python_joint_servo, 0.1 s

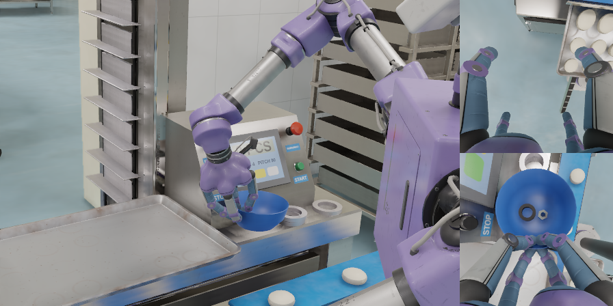R joints -31 123 117 -108 83 96, 382 -529 89, -25 -31 -92, -12 95 -28, 4, tips 0 -12 178, 11 -1 178, -1 12 178, -13 1 177. L joints 49 0 55 48 -131 138, 736 258 12, 0 0 -100, 0 -100 0, 195, tips 0 110 179, 110 0 179, 0 -110 179, -110 0 179. Camera 301 935 766, 7 -94 -33, -99 -9 5
right.servo_j([-0.542, 2.149, 2.033, -1.879, 1.451, 1.671])
right.gripper.move(0.004)
right.move_thumb(0.000, -0.012, 0.178)
right.move_index(0.011, -0.001, 0.178)
right.move_middle(-0.001, 0.012, 0.178)
right.move_ring(-0.013, 0.001, 0.177)
left.servo_j([0.850, 0.000, 0.963, 0.831, -2.284, 2.401])
left.gripper.move(0.195)
left.move_thumb(0.000, 0.110, 0.179)
left.move_index(0.110, 0.000, 0.179)
left.move_middle(0.000, -0.110, 0.179)
left.move_ring(-0.110, 0.000, 0.179)

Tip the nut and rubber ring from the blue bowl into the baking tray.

right.servo_j([-0.532, 2.163, 2.037, -1.870, 1.466, 1.664])
right.gripper.move(0.000)
right.move_thumb(0.000, 0.010, 0.163)
right.move_index(-0.020, 0.002, 0.154)
right.move_middle(0.001, -0.018, 0.156)
right.move_ring(0.015, -0.003, 0.157)
left.servo_j([0.850, 0.000, 0.965, 0.830, -2.285, 2.402])
